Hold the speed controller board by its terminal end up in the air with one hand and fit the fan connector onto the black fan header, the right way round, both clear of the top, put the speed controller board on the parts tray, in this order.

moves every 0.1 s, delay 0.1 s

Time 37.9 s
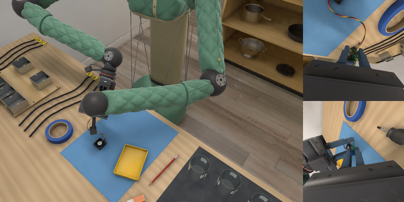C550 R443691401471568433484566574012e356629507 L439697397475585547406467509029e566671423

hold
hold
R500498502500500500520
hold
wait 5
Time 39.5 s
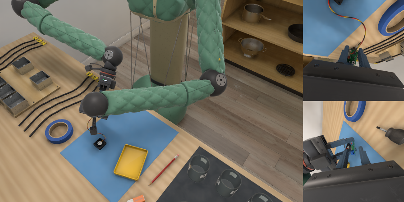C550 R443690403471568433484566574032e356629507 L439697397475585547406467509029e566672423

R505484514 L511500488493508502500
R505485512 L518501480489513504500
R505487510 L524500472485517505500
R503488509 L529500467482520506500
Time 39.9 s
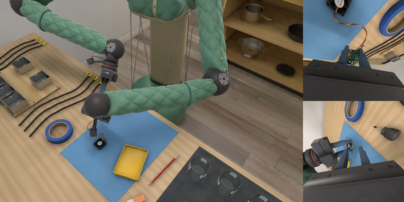C550 R445684408471568433484566574032e354627507 L443698392477588541409466524029e570669421

R503488509 L531499464481521506500
R503488508 L532499464482521506500
R503488508 L532498464481521506500
R503488509 L531499465481521506500
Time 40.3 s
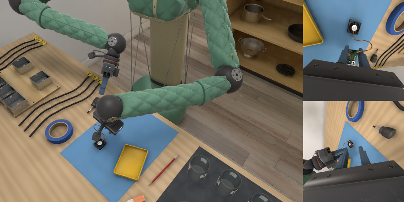C550 R447680411471568433484566574032e354624508 L457698376479595523425469559029e581662419

R503488509 L529501467482521506500
R502488508 L527503469482521506500
R502488509 L524507472482520506500
R503487510 L522510475483519506500
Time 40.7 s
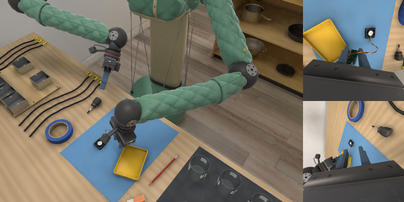C550 R448675414471568433484566574032e353623508 L469699361474597504451483585029e594657420

R503487509 L518514481487515505500
R503488508 L513515487491510503500
R502491506 L507511492495505502500
R500495504 L502506498
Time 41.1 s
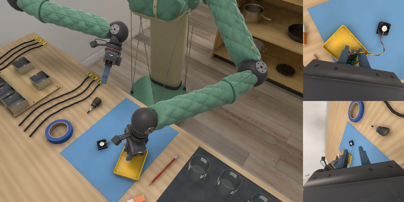C550 R450670418471568433484566574032e353620508 L477706352467594492472499596029e603657423

L500503501
R500498502
hold
hold
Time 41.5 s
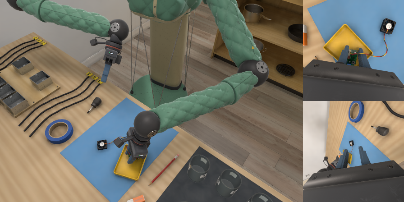C550 R450669418471568433484566574032e353620508 L478708351466594491474500596029e604658424

L500498501
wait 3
L500499501
L500501501
L500503501
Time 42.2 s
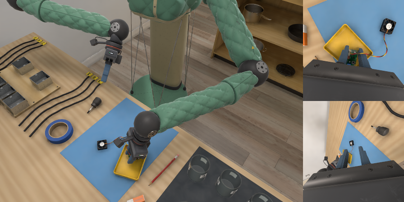C550 R450669418471568433484566574032e353620508 L478708351466594491474499596029e604658424

L500504501499500500500
L499503501
L499502501
L500501501
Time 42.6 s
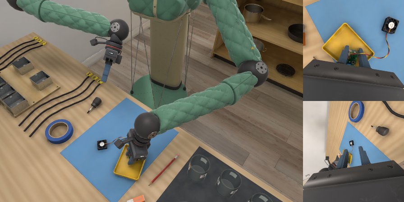C550 R450669418471568433484566574032e353620508 L478710351466594491474500596029e604659424

L500501502
L500501502
L500501501
L500500501
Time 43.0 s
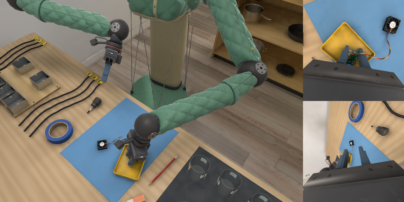C550 R450669418471568433484566574032e353620508 L478712351466594491474500596029e604659424

L500498501
hold
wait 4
L500498501500500500512
hold
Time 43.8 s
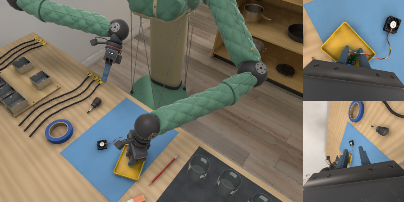C550 R450669418471568433484566574032e353620508 L478712351466594491474500596029e604659424

hold
hold
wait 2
L500494502
L501489502
